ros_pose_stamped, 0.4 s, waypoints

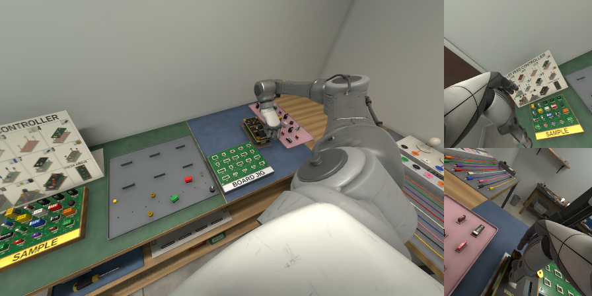R 421 -616 59, 1 0 -100, -95 31 -1, 14, tips 16 30 122, 18 72 124, 6 46 80, -11 43 71. L 580 345 417, 0 0 -100, -100 0 0, 104, tips 9 10 133, 25 -112 135, 6 -113 135, -11 -113 131. Base. Head -39 48. Camera 116 -50 638, 51 -42 -75, -63 -77 0
right_pose: {position: {x: 0.4205, y: -0.6159, z: 0.0587}, orientation: {x: -0.588, y: 0.809, z: -0.002, w: 0.002}}
right_gripper: {position: 0.0135}
right_thumb: {thumb_x: 0.0162, thumb_y: 0.0295, thumb_z: 0.1220}
right_index: {index_x: 0.0180, index_y: 0.0720, index_z: 0.1237}
right_middle: {middle_x: 0.0063, middle_y: 0.0465, middle_z: 0.0798}
right_ring: {ring_x: -0.0107, ring_y: 0.0433, ring_z: 0.0713}
left_pose: {position: {x: 0.5795, y: 0.3449, z: 0.4172}, orientation: {x: 0.707, y: -0.707, z: -0.001, w: 0.001}}
left_gripper: {position: 0.1037}
left_thumb: {thumb_x: 0.0088, thumb_y: 0.0099, thumb_z: 0.1331}
left_index: {index_x: 0.0249, index_y: -0.1125, index_z: 0.1348}
left_middle: {middle_x: 0.0065, middle_y: -0.1126, middle_z: 0.1353}
left_ring: {ring_x: -0.0114, ring_y: -0.1133, ring_z: 0.1313}
base: {forward: 0.0000, left: 0.0000, turn_left: 0.000}
head: {pan: -0.686, tilt: 0.844}

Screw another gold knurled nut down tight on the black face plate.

right_pose: {position: {x: 0.4211, y: -0.6159, z: 0.0581}, orientation: {x: -0.591, y: 0.807, z: 0.003, w: 0.000}}
right_gripper: {position: 0.0087}
right_thumb: {thumb_x: 0.0172, thumb_y: 0.0345, thumb_z: 0.1220}
right_index: {index_x: 0.0180, index_y: 0.0670, index_z: 0.1237}
right_middle: {middle_x: 0.0062, middle_y: 0.0466, middle_z: 0.0800}
right_ring: {ring_x: -0.0107, ring_y: 0.0433, ring_z: 0.0714}
left_pose: {position: {x: 0.5792, y: 0.3441, z: 0.4176}, orientation: {x: 0.707, y: -0.707, z: 0.000, w: 0.002}}
head: {pan: -0.684, tilt: 0.844}
